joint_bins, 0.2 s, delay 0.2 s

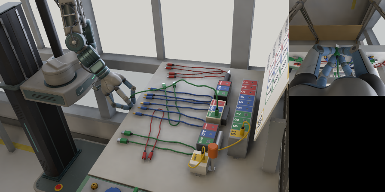R joints -66 126 16 142 -29 2 -98, 432 -40 876, 57 0 -82, 58 71 40, 15, tips 0 -20 157, 19 0 157, 0 14 155, -13 0 154. Torso joints 582. Base. Camera 953 -899 1634, -37 72 -59, 92 38 -12

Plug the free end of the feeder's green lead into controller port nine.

130 121 117 122 128 142 141 0 128 129 128 127 128 127 128 126 127 131 128 126 128 128 128 128
